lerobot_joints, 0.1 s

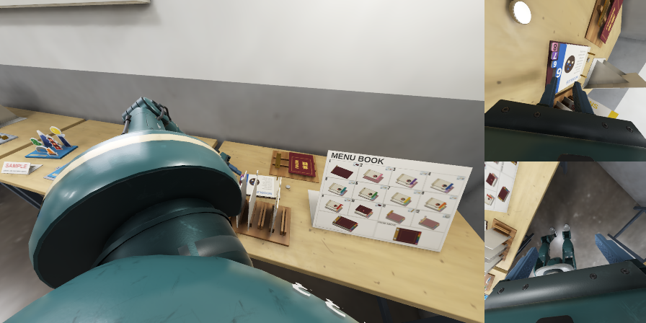R joints 139 43 -108 106 -52 97 -121, 375 -181 457, 0 0 -100, 0 -100 0, 110. L joints 36 88 -95 68 16 56 -46, 332 552 60, 61 -54 -58, 43 -39 82, 30. Torso joints 485. Base. Head 59 40. Camera 73 73 602, 40 65 -64, 86 -52 0
{"right_j1.pos": 139.3, "right_j2.pos": 43.5, "right_j3.pos": -108.5, "right_j4.pos": 106.3, "right_j5.pos": -52.1, "right_j6.pos": 97.0, "right_j7.pos": -120.7, "right_grip.pos": 100, "left_j1.pos": 35.6, "left_j2.pos": 88.4, "left_j3.pos": -94.9, "left_j4.pos": 67.5, "left_j5.pos": 16.3, "left_j6.pos": 55.6, "left_j7.pos": -45.7, "left_grip.pos": 28, "t1.pos": 485.0, "forward.pos": 0.0, "left.pos": 0.0, "turn_left.pos": 0.0, "pan.pos": 58.8, "tilt.pos": 40.1}

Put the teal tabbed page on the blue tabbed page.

{"right_j1.pos": 139.3, "right_j2.pos": 43.5, "right_j3.pos": -108.5, "right_j4.pos": 106.3, "right_j5.pos": -52.1, "right_j6.pos": 97.0, "right_j7.pos": -120.7, "right_grip.pos": 100, "left_j1.pos": 39.2, "left_j2.pos": 93.0, "left_j3.pos": -90.3, "left_j4.pos": 69.0, "left_j5.pos": 2.8, "left_j6.pos": 62.9, "left_j7.pos": -45.1, "left_grip.pos": 28, "t1.pos": 485.1, "forward.pos": -0.2, "left.pos": 0.1, "turn_left.pos": 0.0, "pan.pos": 58.7, "tilt.pos": 40.1}
